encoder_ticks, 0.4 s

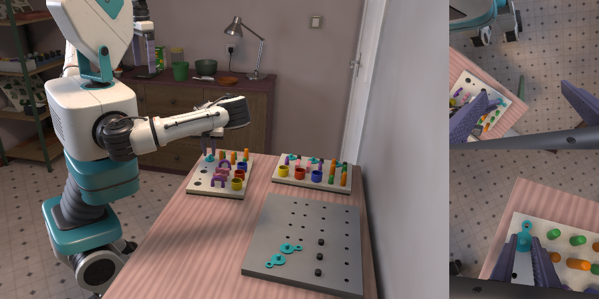R joints 100 20 -111 103 -102 48 38, 486 42 863, 29 36 -89, 78 -62 0, 24. L joints 159 42 -114 101 143 -107 56, 309 209 1214, 0 0 -100, 0 100 0, 128. Torso joints 320. Camera -212 -1112 1555, 50 74 -45, 83 -56 0
3181,2272,790,3217,885,2598,2481,24,3862,2531,755,3198,3676,829,2688,128,320

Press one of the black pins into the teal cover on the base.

3252,2404,810,3293,979,2634,2392,24,3863,2529,756,3195,3677,827,2688,128,319
